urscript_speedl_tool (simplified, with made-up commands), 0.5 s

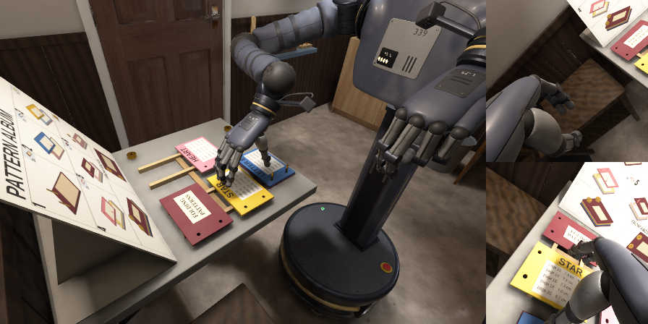R 27 390 463, 6 99 -9, -79 -1 -62, 96, tips 16 -14 122, 21 108 123, 4 109 124, -12 109 121, -28 106 101. L 234 217 291, 0 100 0, 86 0 51, 34, tips 15 -23 125, 24 -71 126, 6 -71 126, -10 -40 66, -21 -39 60. Base. Camera 451, 2 61 79, 100 -4 0

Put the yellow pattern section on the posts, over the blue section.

right: speedl(in_tool([0.013, 0.034, 0.006, 0.00, 0.00, 0.00]), a=5)
right: rq_move(0)
right: set_thumb([0.000, 0.000, 0.000])
right: set_index([0.000, 0.000, 0.000])
right: set_middle([0.000, 0.000, 0.000])
right: set_ring([0.000, 0.000, 0.000])
right: set_little([0.000, 0.000, 0.000])
left: speedl(in_tool([0.000, 0.000, 0.000, 0.00, 0.00, 0.00]), a=5)
left: rq_move(166)
left: set_thumb([0.000, 0.000, 0.000])
left: set_index([0.000, 0.000, 0.000])
left: set_middle([0.000, 0.000, 0.000])
left: set_ring([0.000, 0.000, 0.000])
left: set_little([0.000, 0.000, 0.000])
set_base([0.000, 0.000, 0.000])
